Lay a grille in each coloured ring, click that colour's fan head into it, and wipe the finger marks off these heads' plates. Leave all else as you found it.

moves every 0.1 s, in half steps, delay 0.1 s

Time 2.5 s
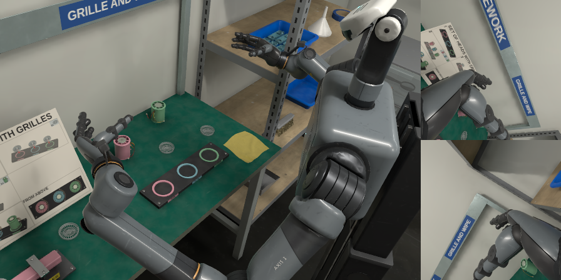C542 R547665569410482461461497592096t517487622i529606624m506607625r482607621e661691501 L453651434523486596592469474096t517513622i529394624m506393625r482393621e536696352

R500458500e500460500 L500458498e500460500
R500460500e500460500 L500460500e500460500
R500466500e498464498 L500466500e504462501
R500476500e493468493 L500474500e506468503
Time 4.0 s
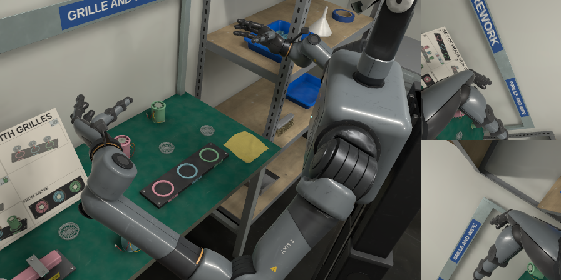C542 R547655569410482461461497592096t517487622i529606624m506607625r482607621e660680501 L453640434523486596592469474096t517513622i529394624m506393625r484420621e537685352

Lr502540447
hold
hold
Lr500500495
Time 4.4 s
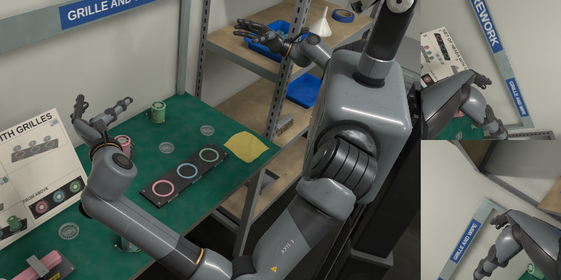C542 R547655569410482461461497592096t517487622i529606624m506607625r482607621e660680501 L453640434523486596592469474096t517513622i529394624m506393625r487460569e537685352

hold
Rr500498500
Rr502475501
Rr505446485
Rr505441460
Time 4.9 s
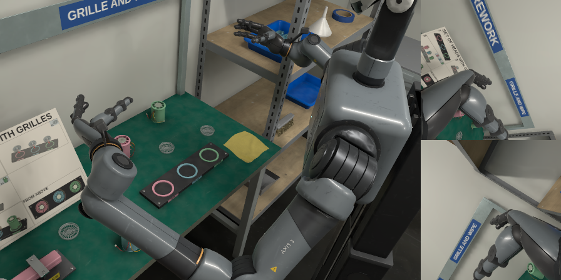C542 R547655569410482461461497592096t517487622i529606624m506607625r484579621e660680501 L453640434523486596592469474096t517513622i529394624m506393625r487460567e537685352

Rr502461446
Rr501485464
Rr500497486
Rr500500495
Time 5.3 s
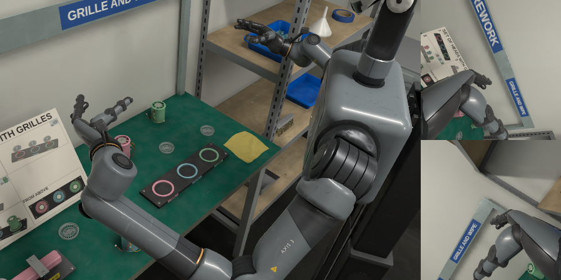C542 R547654569410482461461497592096t517487622i529606624m506607625r487539570e660680501 L453640434523486596592469474096t517513622i529394624m506393625r487460567e537685352

R500506498t500503501i500497501m500497500
R497526490503498494500t500508502i499492501m500491500
R496550482508498487500t500504501i500496501m500498500
R495574476512498482500t500516504i500493502m500492501r500500498
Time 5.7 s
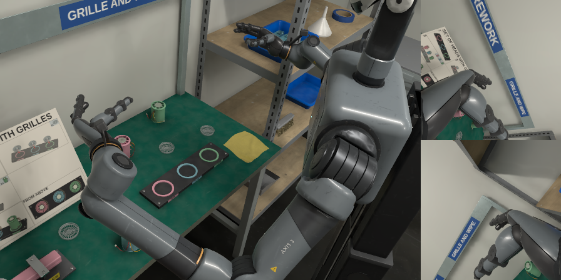C542 R546660567409488460460496592091t517493623i528599625m506601625r487540567e660680499 L453640434523486596592469474096t517513622i529394624m506393625r487460567e537685352

R492592471516496480500t500505500i500496500m500497500r500500499
R492600469517494478500i500496500m500496500r500500501e502500484
R490598471517494474500t500496499m500498500r500500501
R491598475518494471500t500497499m500498500
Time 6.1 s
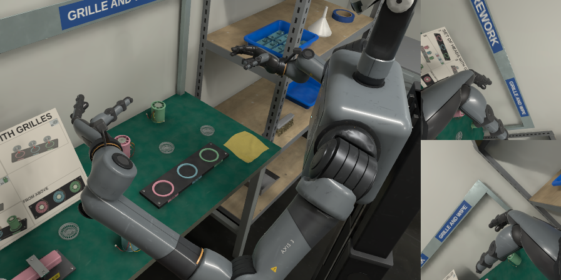C542 R544682560410508456456492589081t517499625i528596625m506597625r487540567e661680495 L453640434523486596592469474096t517513622i529394624m506393625r487460567e537685352

R489596477520494471500t500499500m500499500
R488588483522494469500t500513502i500493501m500493500r500500498
R488578487522494469500t500500499i500500499m500500499r500500499
R487570494520494469500t500503500i500499500m500498500
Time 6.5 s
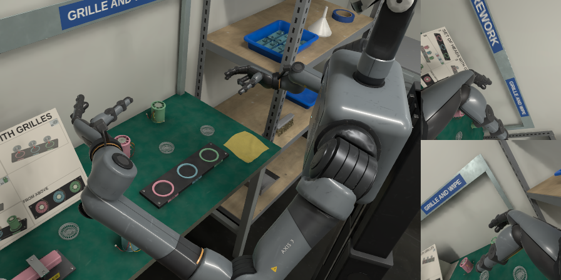C542 R542703556417535456450489586072t517503626i528592626m506593625r487540566e662678500 L453640434523486596592469474096t517513622i529394623m506393625r487460567e537685352

R486562500520496469500t500511500i500494500m500494500r500500498
R484554504522496469500t500497499i500502500m500502500r500500501
R485548506522494469500
R485546508522494469500
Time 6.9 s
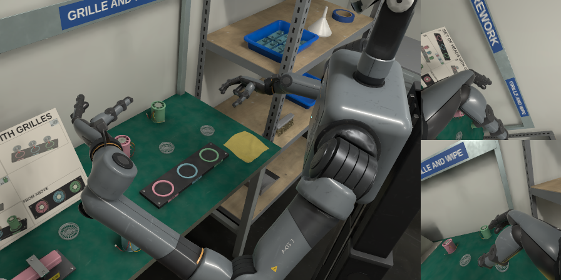C542 R539716557430559460443488581075t517502625i528594625m506594625r487540566e660678507 L453640434523486596592469474096t517513622i529394624m506393625r487460567e537685352

R485546510522496469500
R485544510522496469500
R485544510522494469500
R485542508520494471500
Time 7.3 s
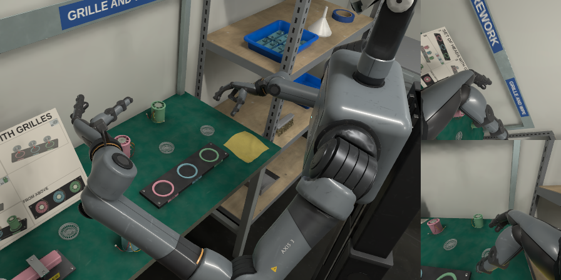C542 R536727559448580469437489577081t517498624i528596625m506596624r487540567e652684507 L453640434523486596592469474096t517513622i529394624m506393625r487460567e537685352

R483540510520494471500
R483540508522494469500
R483538508522494469500
R483536508522496469500
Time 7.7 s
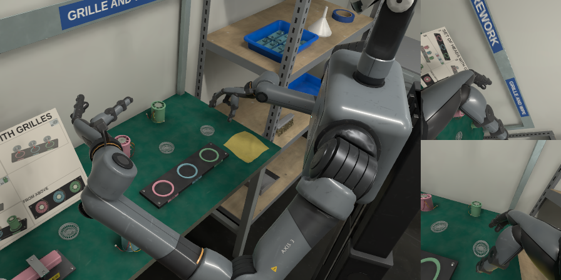C542 R533737561469593481431492572081t517498624i528596625m506596624r487540567e644689510 L453640434523486596592469474096t517513622i529394624m506393625r487460567e537685352

R483534508522494469500
R483534508520494471500
R483532508521494473500
R487524506517496478500
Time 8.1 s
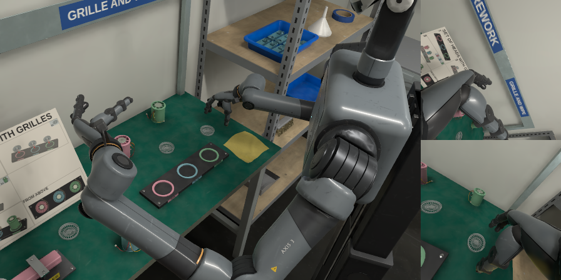C542 R530745564491600496427496568081t517498624i528596625m506596624r487540567e634693513 L453640434523486596592469474096t517513622i529394624m506393625r487460567e537685352

R493516505510498485500
R496508502505498491500
hold
hold
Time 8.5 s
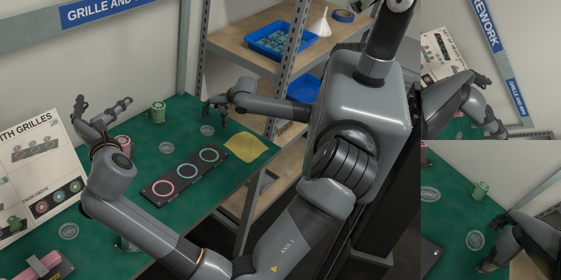C542 R529747565499600501425499567081t517498624i528596625m506596624r487540567e631694514 L453640434523486596592469474096t517513622i529394624m506393625r487460567e537685352

hold
hold
R490512497t500503500i500497500m500497500
R479528495t500508500i499492500m500491500
R475540495t500503500i500499500m500498500
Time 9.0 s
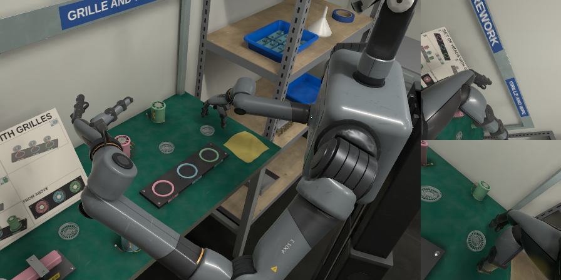C542 R527750564499600501425499567075t517501624i528592625m506593625r487540567e629695514 L453640434523486596592469474096t517513622i529394624m506393625r487460567e537685352

R473544495t500514501i500494501m500493500r500500498
R481538496t500502500i500497500m500497500r500500501
R494526499t500502500i500497500m500495500r500500501
R500512498t500499499i500499499m500497500r500500501
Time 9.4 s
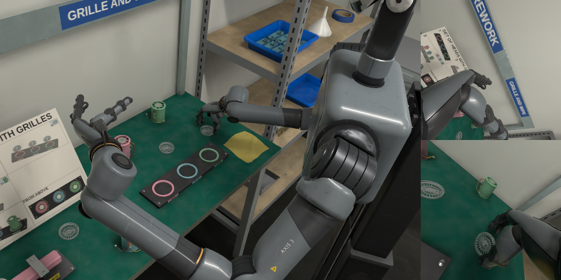C542 R523758564499600501425499567063t517507624i527588625m506587625r487540567e624696513 L453640434523486596592469474096t517513622i529394624m506393625r487460567e537685352

Ri500497499
Rt501512499i500494500m500493499r500500498
R500500500t500501500i500499500m500499500r500500499
Rt500501500i500497500m500498500r500500501
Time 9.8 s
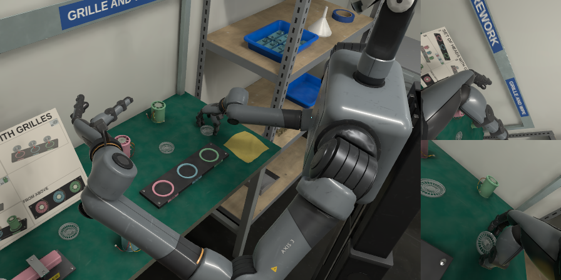C542 R523758563499600501425499567053t517514623i527584625m506582624r487540566e624697512 L453640434523486596592469474096t517513622i529394624m506393625r487460567e537685352

Rt499503500i500495500m500496501r500500501
Rt500504500m500495500
Rt500504500i500495500m500495500
Rt500504500i500495500m500495500
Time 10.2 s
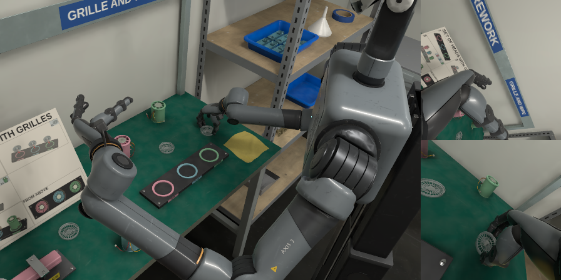C542 R523758563499600501425498567047t517515624i526579625m506579625r487540567e624697512 L453640434523486596592469474096t517513622i529394624m506393625r487460567e537685352

Ri500495500m500495500
Rt500504500i500495500m500501500
Rt500504500i500495500
Rt500504500i500495500
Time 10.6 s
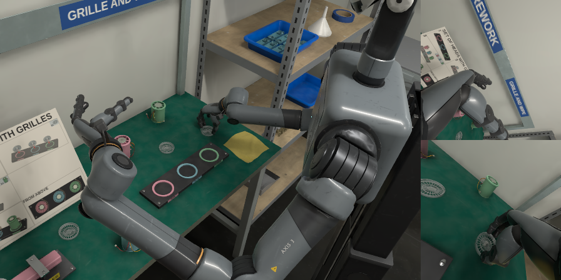C542 R523758563499600501425498567041t517518624i526574625m506578625r487540567e624697512 L453640434523486596592469474096t517513622i529394624m506393625r487460567e537685352

Rt500504500i500499500
Rt500504500
Rt501504499i500496499m500497499
Rt501516497i499490498m500492498r500500498
Rt503527492i499484496m500487496r500500497
Rt503531491i499482496m500485496
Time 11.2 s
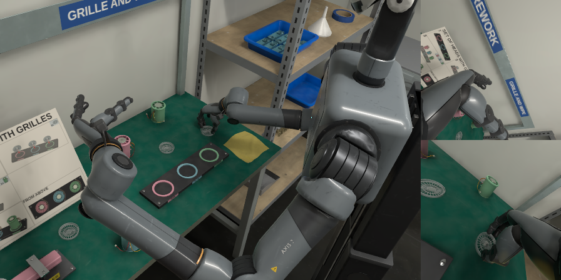C542 R523758563499600501425499567039t516520624i526574625m506577624r487540565e624697512 L453640434523486596592469474096t517513622i529394624m506393625r487460567e537685352

Rr500500497
Rt503531490r500500497
hold
Rr500500497
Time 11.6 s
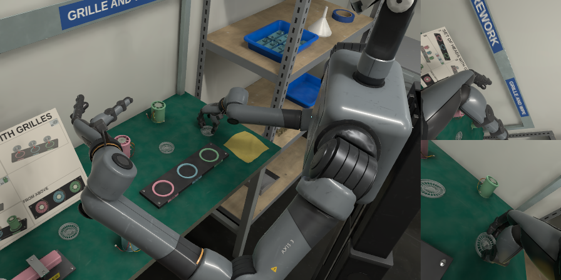C542 R523758563499600501425498567038t515520624i526573625m506577625r487540562e624697512 L453640434523486596592469474096t517513622i529394624m506393625r487460567e537685352

hold
hold
R500500502r500501497
R500498502
R500494500
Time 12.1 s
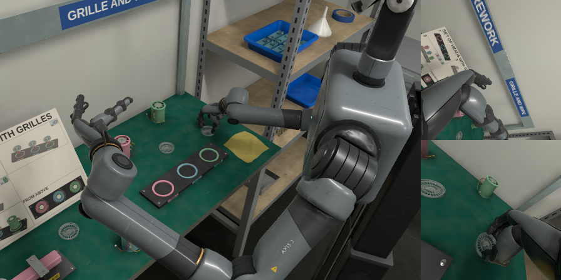C542 R523758563499600501425498567038t515520624i526573625m506577625r487541558e624696512 L453640434523486596592469474096t517513622i529394624m506393625r487460567e537685352

R500480498
R497466494r500501499
R493452477500492500500
R488444453500484500500
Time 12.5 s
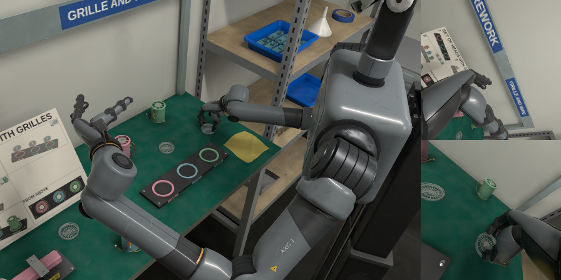C542 R523753562499600501425499566037t514521624i526573625m506576624r487542557e625696513 L453640434523486596592469474096t517513622i529394624m506393625r487460567e537685352

R481450430500476500500
R477462412500472500500
R474474405500468500500
R473486401500468498500e503498506
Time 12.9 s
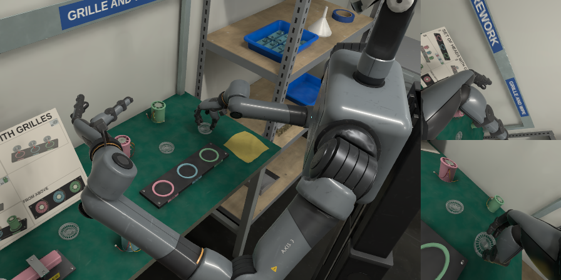C542 R518743546498600501414498551037t514521624i526573625m506576624r486542556e628695513 L453640434523486596592469474096t517513622i529394624m506393625r487460567e537685352

R475498400498468498500
R475508400498466500500t505528492i499484496m500488496r500501500
R473516403498466500500t505531490i499482495m500486496
R474518409498470500500t505528492i499484496m500488496
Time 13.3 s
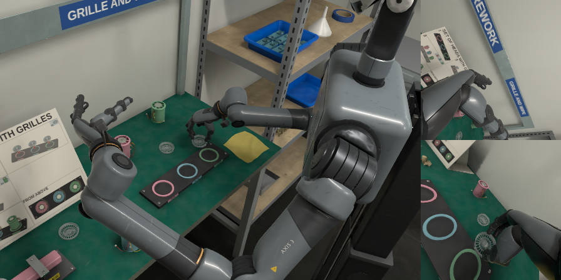C542 R513743523499600501404498527037t515521624i526573625m506576624r486543556e626696513 L453640434523486596592469474096t517513622i529394623m506393625r487460567e537685352

R480518426500476500500t504526492i499485496
R487516449500484500500t505528492i499484496
R494508472498492500500t504522495i499487497m500491498
R499502492
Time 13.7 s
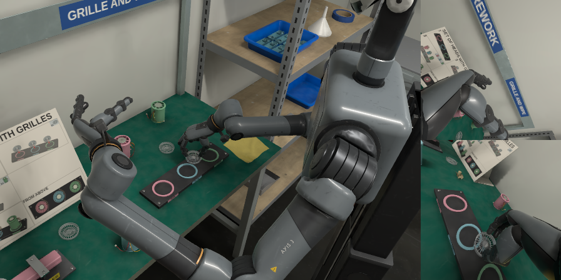C542 R509746509499600501401499512037t515521624i526573625m506576624r486543556e623697512 L453640434523486596592469474096t517513622i529394624m506393625r487460567e537685352

R500500500
hold
hold
hold
R490510487496500501500
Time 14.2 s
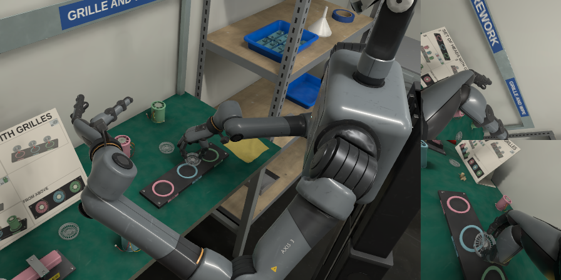C542 R509746509499600500401499511037t515521624i526573625m506576625r486543556e623697512 L453640434523486596592469474096t517513622i529394624m506393625r487460567e537685352

R483522474492500499500
R480526472492500497500
R483528476494500499500
R488522485496500501500
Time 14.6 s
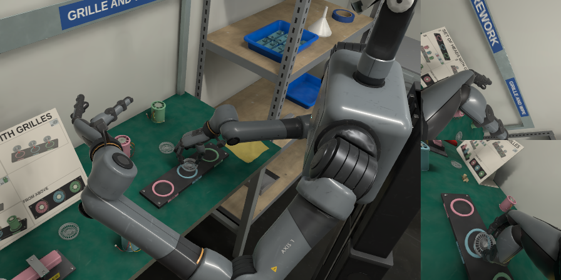C542 R506751504500600495401500511037t515521624i526573625m506576625r486543556e619699510 L453640434523486596592469474096t517513622i529394623m506393625r487460567e537685352

R497516494
R502508500
hold
hold
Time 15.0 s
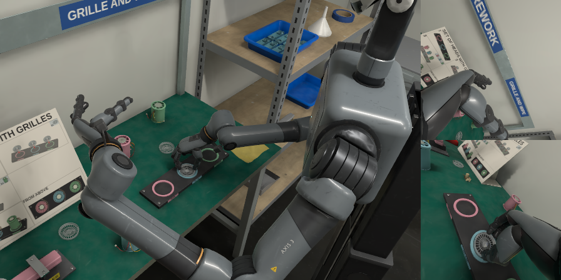C542 R505754502499600494401500511037t515520624i526573625m506576625r486543556e618699509 L453640434523486596592469474096t517513622i529394623m506393625r487460567e537685352

hold
Rt503519495i499489497m500493497r500499501
Rt502509498i500497499m500498499r500498504
Rt502496500i501505500m500504500r500497509
Rt501492500i501508500m500506501r500499507
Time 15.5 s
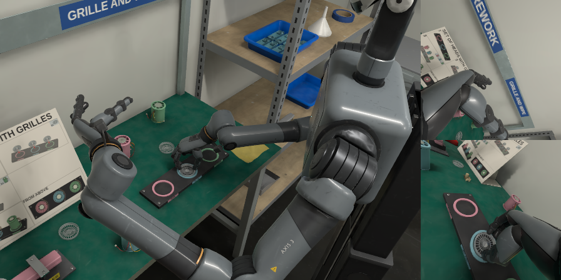C542 R505754502499600494401500511038t516520624i526574625m506576624r487542559e618699509 L453640434523486596592469474096t517513622i529394624m506393625r487460567e537685352

Rt501490500i501509500r500500506
Rt500493500i500505500m500503500r500500503
Rt500498500i500501500
hold
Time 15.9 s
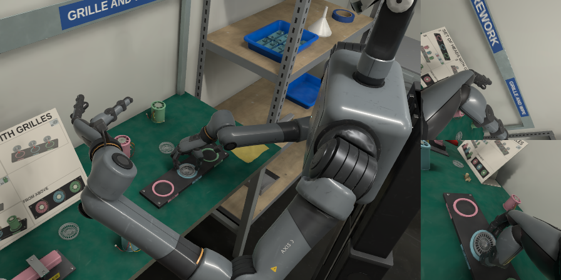C542 R505754502499600494401500511053t517512624i527582625m506581625r487540567e618699509 L453640434523486596592469474096t517513622i529394624m506393625r487460567e537685352

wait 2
R500486500
R500468500
R500450500
R500442500
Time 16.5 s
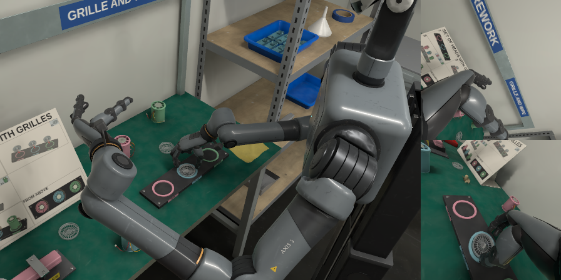C542 R505749502499600494401500511053t517512624i527582625m506582625r487540567e619698510 L453640434523486596592469474096t517513622i529394624m506393625r487460567e537685352

R500450500
R500464500
R500480500
hold
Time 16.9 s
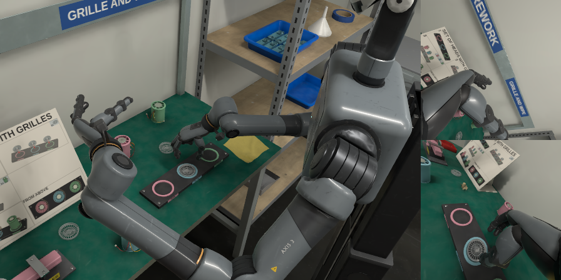C542 R505740502499600494401500511053t517512624i527582625m506582625r487540567e618698512 L453640434523486596592469474096t517513622i529394624m506393625r487460567e537685352

hold
hold
hold
L500498500503500496500
L500496502509500489500
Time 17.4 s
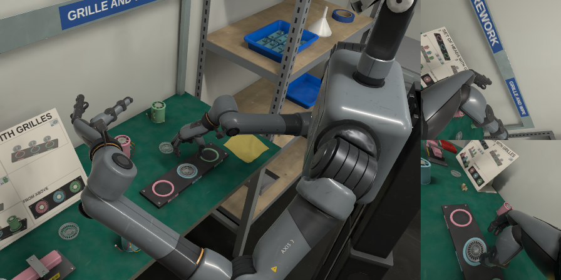C542 R505739502499600494401500511053t517512624i527582625m506582625r487540567e618698512 L453640434523485596591468474096t517513622i529394624m506393625r487460567e537685353

L501494506514500482500e502502500
L501492508521502473500
L499490508526502464500e504504501
L497492508531504458500e506502499
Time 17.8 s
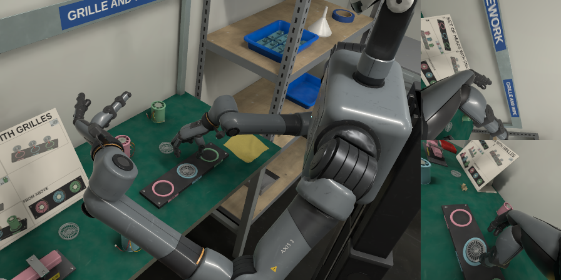C542 R505739502499600494401500511053t517512624i527582625m506582625r487540567e618698512 L453638435519467593583455467096t517513622i529394624m506393625r487460567e537686353

L495492507536504449500e508504501
L491496505541504440500e508508503
L486500504544506432500e508508503
L482506504547510425500e511508505
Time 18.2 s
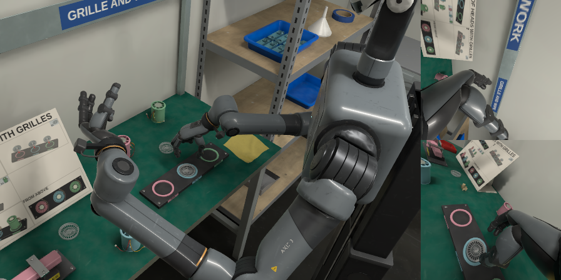C542 R505739502499600494401500511053t517512624i527582625m506582625r487540567e618698512 L450636436500436577556436447096t517513622i529394623m506393625r487460567e539687353

L478516505550510417500e511508505
L476528503553512410500e513510504
L474540503556514404500e513510504
L471554506558514400500e513510506
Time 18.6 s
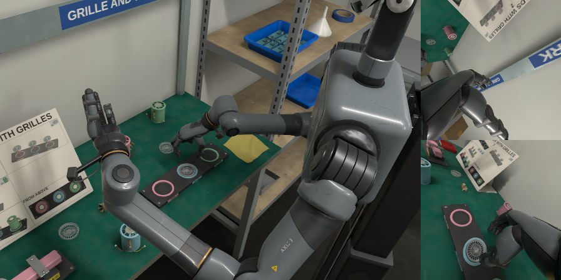C542 R505739502499600494401500511053t517512624i527582625m506582625r487540567e618698512 L443641436457425550506443418096t517513622i529394623m506393625r487460567e542689354

L469568510557514396500
L467582512559512392500
L467596512560508387500
L467610512560502385500
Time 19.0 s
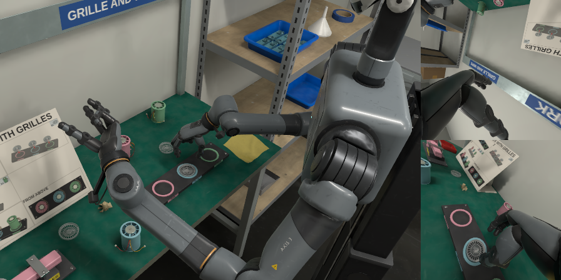C542 R505739502499600494401500511053t517512624i527582625m506582625r487540567e618698512 L434660438411464529470498405096t517513622i529394623m506393625r487460567e544691357

L467620512558494388500
L467628510556484388500
L466636504552474390500
L469636496545462395500e488504530
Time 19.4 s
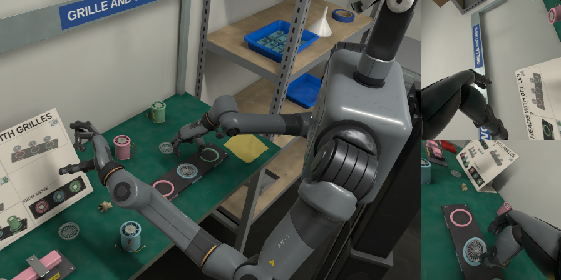C542 R505739502499600494401500511053t517512624i527582625m506582625r487540567e618698512 L426691439408536518504554416096t517513622i529394623m506393625r487460567e544693361

L476628489536456407500e482500531
L486614482528452420500e482498531
L495600480521450429500e482496531
L505590479516450435500e482496531
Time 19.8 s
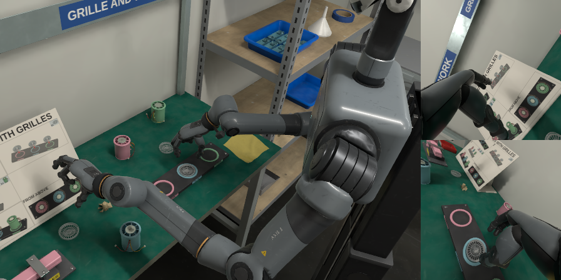C542 R505739502499600494401500511053t517512624i527582625m506582625r487540567e618698512 L424720436444583506565549442096t517513622i529394623m506393625r487460567e540693368

R500500500 L512578482513450444500e483496528
L518568484510452452500e483496526
L522558485509456459500e487496524
L522546485506460465500e489496522
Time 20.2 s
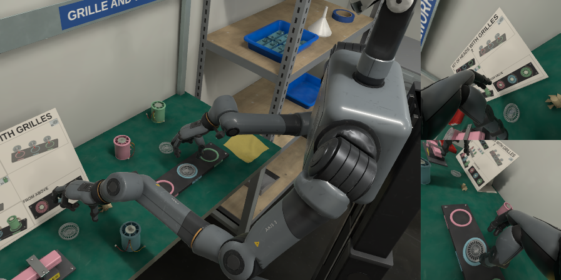C542 R505739502499600494401500511053t517512624i527582625m506582625r487540567e618698512 L429736432478598501595521475096t517513622i529394623m506393625r487460567e537692374

L523536487502466471500e490496517
L521530491501472478500e492496515
L517522492500478482500e494496513
L511514494500484488500e495496509
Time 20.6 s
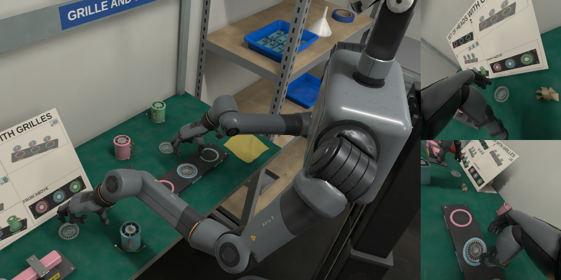C542 R505739502499600494401500511053t517512624i527582625m506582625r487540567e618698512 L434743429497600500600503498096t517513622i529394623m506393625r487460567e535691377

L508508497501490492500e497498506
L504504498499496496500e498500502
hold
hold
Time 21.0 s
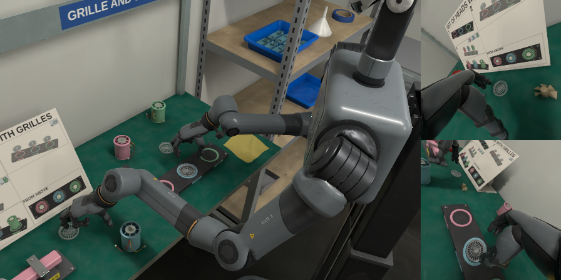C542 R505739502499600494401500511053t517512624i527582625m506582625r487540567e618698512 L435744429500600500600500502096t517513622i529394623m506393625r487460567e535691378

hold
hold
hold
L500500502
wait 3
L493518509t500495502i499505501m500506500
L486538518t500489502i499511501m500511500
